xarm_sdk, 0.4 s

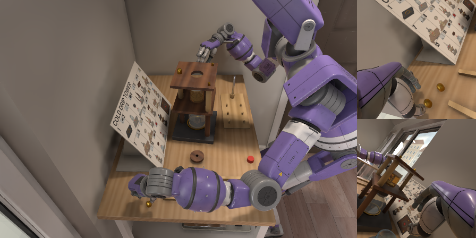R 407 -294 198, 38 47 -80, 50 63 60, 34, tips 15 22 125, 23 71 126, 7 71 125, -10 40 66. L 604 343 66, 0 0 -100, -82 58 0, 34, tips 15 -23 124, 24 -71 126, 7 -72 126, -10 -40 66. Base. Camera 425 774 827, 8 -73 -68, -100 -6 -5
right.set_servo_cartesian([406.7, -294.0, 198.1, 143.1, 0.4, 141.3])
right.set_gripper_position(302)
right.move_thumb(14.9, 22.0, 124.5)
right.move_index(23.4, 71.0, 125.7)
right.move_middle(6.5, 71.2, 125.4)
right.move_ring(-10.0, 40.3, 65.7)
left.set_servo_cartesian([604.2, 343.1, 65.8, 179.9, 0.2, -125.3])
left.set_gripper_position(300)
left.move_thumb(14.9, -22.7, 124.3)
left.move_index(23.5, -71.4, 125.6)
left.move_middle(6.6, -71.6, 125.6)
left.move_ring(-9.6, -40.2, 65.6)
base.move(0.0, 0.0, 0.0)

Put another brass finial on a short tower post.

right.set_gripper_position(304)
right.move_thumb(15.1, 21.9, 124.5)
right.move_middle(6.5, 71.7, 125.3)
right.move_ring(-10.0, 39.9, 65.4)
left.set_servo_cartesian([605.1, 342.0, 28.5, 180.1, -0.3, -125.3])
left.move_thumb(14.9, -22.9, 124.3)
left.move_middle(6.6, -70.8, 125.2)
left.move_ring(-9.6, -40.2, 65.5)
